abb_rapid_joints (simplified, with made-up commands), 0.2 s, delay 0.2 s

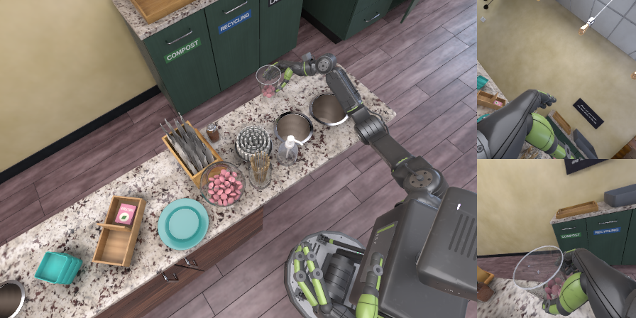R joints 46 43 6 65 62 -67 30, 636 -474 112, 43 66 -61, 84 -54 0, 67, tips 14 6 125, 21 91 126, 4 86 125, -12 84 122, -27 86 109. L joints 122 60 -33 133 -94 79 -40, 251 119 547, 37 -93 -2, -92 -36 -17, 96, tips 15 12 123, 21 -106 124, 4 -106 125, -13 -107 122, -28 -104 102. Torso joints 407. Camera 346 217 1019, 25 -33 -91, -88 -47 -7
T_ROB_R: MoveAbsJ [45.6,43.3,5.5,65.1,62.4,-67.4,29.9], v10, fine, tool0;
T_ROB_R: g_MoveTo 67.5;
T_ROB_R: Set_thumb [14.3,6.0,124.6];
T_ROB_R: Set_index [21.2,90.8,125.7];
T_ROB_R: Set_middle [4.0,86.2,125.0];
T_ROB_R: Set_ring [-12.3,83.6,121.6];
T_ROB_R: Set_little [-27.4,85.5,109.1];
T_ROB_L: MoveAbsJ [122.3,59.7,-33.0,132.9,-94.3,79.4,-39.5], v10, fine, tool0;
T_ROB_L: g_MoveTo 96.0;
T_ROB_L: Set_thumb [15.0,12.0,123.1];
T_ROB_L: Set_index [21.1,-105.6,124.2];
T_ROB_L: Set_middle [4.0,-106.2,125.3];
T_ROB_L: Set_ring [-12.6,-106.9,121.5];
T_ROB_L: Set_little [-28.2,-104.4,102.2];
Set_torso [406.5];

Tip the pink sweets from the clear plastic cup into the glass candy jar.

T_ROB_R: MoveAbsJ [52.7,41.0,0.4,73.1,59.9,-74.8,39.4], v300, fine, tool0;
T_ROB_R: g_MoveTo 52.6;
T_ROB_R: Set_thumb [14.9,16.3,124.6];
T_ROB_R: Set_index [21.1,84.0,125.9];
T_ROB_R: Set_middle [4.1,82.3,124.5];
T_ROB_R: Set_ring [-12.3,83.8,121.6];
T_ROB_R: Set_little [-27.5,85.1,108.8];
